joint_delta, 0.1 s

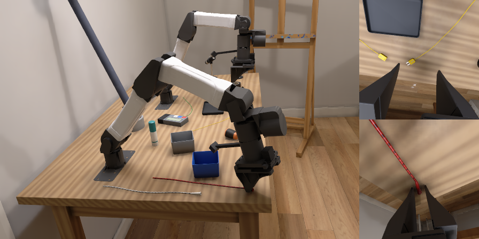R joints -13 42 70 53 91 7, 515 -399 13, 24 -7 -97, 34 94 1, 22. L joints 0 28 72 84 88 1, 398 294 117, -5 -3 -100, -2 100 -3, 75. Camera 584 -1163 550, -28 88 -39, 96 26 -11

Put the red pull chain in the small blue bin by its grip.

R492499502499504501478
